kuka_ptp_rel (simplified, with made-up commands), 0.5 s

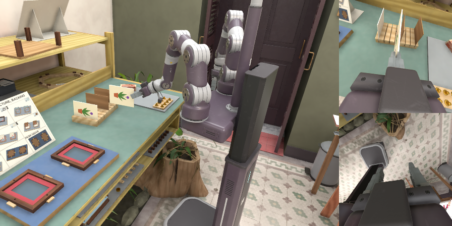R joints 52 -3 41 116 0 26 -52, 224 -403 171, 0 -1 -100, -1 -100 1, 71. L joints -30 13 54 95 61 -49 -19, 511 96 182, 81 29 -51, 33 -94 -1, 3. Torso joints 795. Base. Camera -408 1107 786, 49 -74 -46, -82 -57 6

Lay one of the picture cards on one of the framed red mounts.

R: PTP_REL {A1 -0.04, A2 0.04, A3 -0.02, A4 -0.05, A5 -0.02, A6 0.04, A7 0.06}
L: PTP_REL {A1 0.08, A2 -5.29, A3 -4.89, A4 4.48, A5 4.62, A6 2.59, A7 -6.93}
L: GRIP(0.0)
